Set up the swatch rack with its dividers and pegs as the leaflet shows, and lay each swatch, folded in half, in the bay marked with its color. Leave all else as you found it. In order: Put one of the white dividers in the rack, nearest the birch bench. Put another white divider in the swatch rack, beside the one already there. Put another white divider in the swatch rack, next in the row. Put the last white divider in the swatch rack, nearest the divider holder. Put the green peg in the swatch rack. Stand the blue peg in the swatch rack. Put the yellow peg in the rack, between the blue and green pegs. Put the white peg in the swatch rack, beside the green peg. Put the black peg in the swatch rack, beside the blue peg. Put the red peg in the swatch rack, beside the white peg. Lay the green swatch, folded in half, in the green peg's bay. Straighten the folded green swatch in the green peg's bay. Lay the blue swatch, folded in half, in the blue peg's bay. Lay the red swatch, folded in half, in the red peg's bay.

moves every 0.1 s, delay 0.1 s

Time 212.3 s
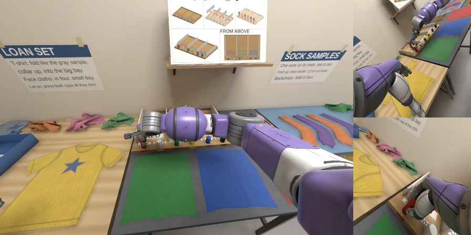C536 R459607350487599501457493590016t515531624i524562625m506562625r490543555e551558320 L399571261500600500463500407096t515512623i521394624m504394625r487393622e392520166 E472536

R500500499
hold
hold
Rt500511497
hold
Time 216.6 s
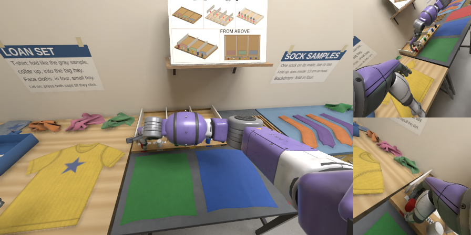C536 R458611350486599501457493590039t515520624i523574625m507574625r490540566e552561319 L399571261500600500463500407096t515512623i521394624m504394625r487393622e392520166 E472536

R501482500
R500483500
R500483500
R500484500
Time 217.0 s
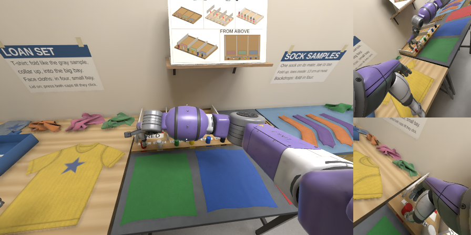C536 R458604350486599501457493590039t515520624i523574625m507574625r490540566e552559320 L399571261500600500463500407096t515512623i521394624m504394625r487393622e392520166 E472536

R500491500
hold
hold
R500499500
hold
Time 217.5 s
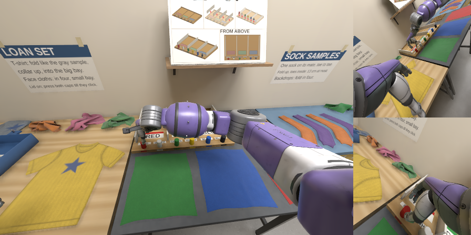C536 R458601350486599501457493590039t515520624i523574625m507574625r490540566e552557320 L399571261500600500463500407096t515512623i521394624m504394625r487393622e392520166 E472536

Lr500502500
Li501500500m501500500r500520501
Li502500500r501551487
Li502500500m502500500r502562458
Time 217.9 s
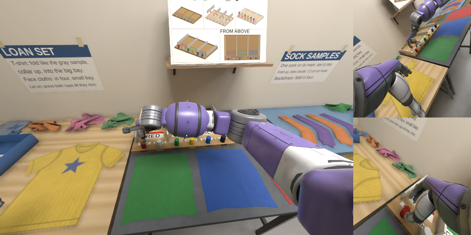C536 R459600350486599501457493590039t515520624i523574625m507574625r490540566e552557320 L399571261500600500463500407096t515512623i521394624m504394625r487399622e392520166 E472536

Lr502542447
Lr502515462
Lr501500484
Lr500500495
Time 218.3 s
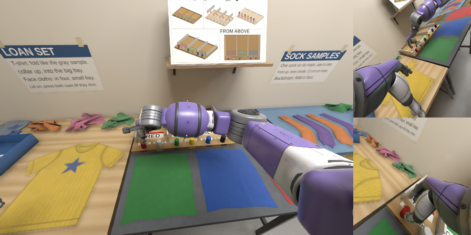C536 R459600350486599501457493590039t515520624i523574625m507574625r490540566e552557320 L399571261500600500463500407096t515512623i523394624m506394625r490460572e392520166 E472536

Rt500498500i500502500m499503500 L501500500t500497501i501506501m500503500r500500497
R502497498500498497500 L507501503500503500500t500492501i501511501m500508500
R504493495500496494500 L515503506500507500500t500488501i500514501m500512500
R506489492500493492500 L523506510500511500500t500488500i500512500m500512500
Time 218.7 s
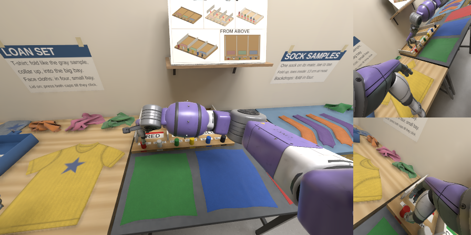C536 R459600349487599501456494589042t515519624i523575625m506576625r490540566e552556320 L400571261500600500461500408095t515509624i524401625m506397625r490460566e391521166 E472536

R509488490500491491500 L529507512500514500500t500489500i500511500m500512500
R510492490500488493500e509487503 L532507513500515500500t500488500i500511500m500512500
R511496489500486496500 L533507513500516500500t500486500i500511500m500512500
R512499489500485499500 L533507513500516500500t500489500i500505500m500511500
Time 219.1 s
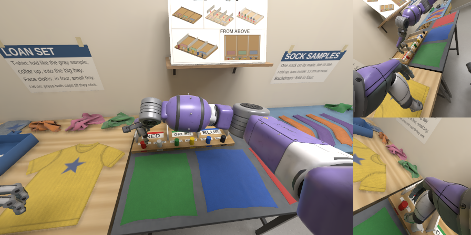C536 R463595345499600500443499582043t515518624i523576625m506577625r490540566e554551322 L412574266500600500444500417064t515494624i524416626m506413625r490460566e387540176 E472536

R511500489500485500500 L534507514500516500500t500496500i500504500m500505500
R511500490499484500500 L535508514500516500500t500497500m500503500
R511500491499484500500 L534509513500516500500i500503500
R510502492500485500500 L535511513500514500500t500490499i500506499m500505499r500499498
